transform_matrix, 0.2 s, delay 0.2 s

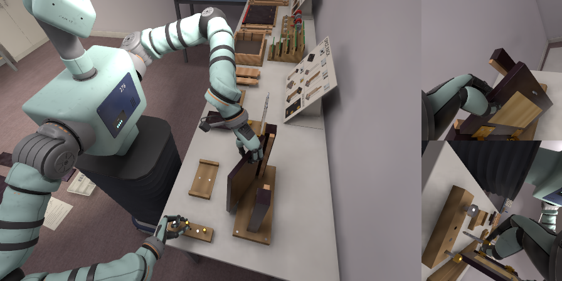R 348 -249 110, 71 49 -51, -57 82 1, 3, tips 14 28 104, 13 49 105, 5 38 53. L 507 -68 294, -1 0 -100, -90 43 1, 10, tips 13 -32 104, 17 -55 105, 4 -55 105. Base. Camera 516 -396 795, -20 58 -79, 96 26 -6
right matrix: -0.417 -0.570 0.708 0.348 -0.284 0.822 0.494 -0.249 -0.863 0.005 -0.505 0.110; gripper: 0.003; thumb: 0.014 0.028 0.104; index: 0.013 0.049 0.105; middle: 0.005 0.038 0.053
left matrix: -0.432 -0.902 -0.007 0.507 -0.902 0.432 0.000 -0.068 0.003 0.006 -1.000 0.294; gripper: 0.010; thumb: 0.013 -0.032 0.104; index: 0.017 -0.055 0.105; middle: 0.004 -0.055 0.105
base: 0.000 0.000 0.000

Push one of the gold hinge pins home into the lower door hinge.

right matrix: -0.437 -0.502 0.746 0.375 -0.249 0.865 0.436 -0.197 -0.865 0.005 -0.502 0.125; gripper: 0.000; thumb: 0.015 0.039 0.101; index: 0.015 0.038 0.102; middle: 0.005 0.038 0.052
left matrix: -0.330 -0.944 -0.009 0.520 -0.944 0.330 -0.005 -0.068 0.008 0.007 -1.000 0.296; gripper: 0.000; thumb: 0.014 -0.048 0.098; index: 0.017 -0.044 0.102; middle: 0.004 -0.047 0.102
